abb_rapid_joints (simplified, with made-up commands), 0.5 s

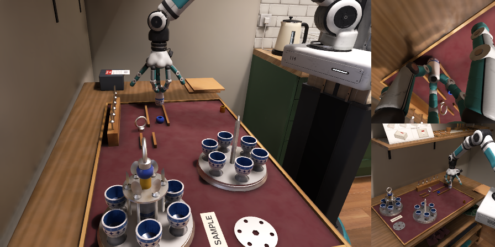R joints 32 48 86 0 46 -109, 575 -326 91, 0 0 -100, 23 97 1, 23, tips 0 -19 147, 105 -34 136, 12 16 147, -11 16 147, -105 -34 136. Torso joints 741. Base. Camera 937 601 431, -42 -79 -45, -89 45 4
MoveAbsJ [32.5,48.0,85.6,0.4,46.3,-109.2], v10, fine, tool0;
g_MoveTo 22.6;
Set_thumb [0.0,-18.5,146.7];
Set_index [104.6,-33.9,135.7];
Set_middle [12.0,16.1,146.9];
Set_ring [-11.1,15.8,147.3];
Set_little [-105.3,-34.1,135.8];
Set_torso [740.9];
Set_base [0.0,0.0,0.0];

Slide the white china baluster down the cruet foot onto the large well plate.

MoveAbsJ [24.7,33.5,97.2,0.4,49.2,-101.4], v300, fine, tool0;
g_MoveTo 7.5;
Set_thumb [0.0,-9.5,142.7];
Set_index [92.1,-30.1,143.5];
Set_middle [7.0,10.1,142.9];
Set_ring [-5.6,8.3,143.3];
Set_little [-100.6,-32.5,139.6];
Set_base [-0.1,0.1,0.0];
